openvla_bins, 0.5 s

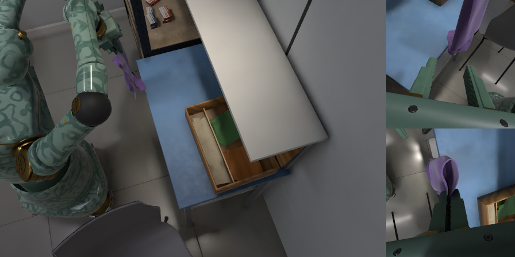R -254 -265 1072, 29 27 92, 89 -43 -15, 3. L -301 -313 1214, 55 79 26, -75 60 -27, 40. Base. Camera 1144, 0 -40 -92

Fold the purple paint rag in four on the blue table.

125 127 125 128 128 128 0 129 134 129 124 136 136 93 128 128 128
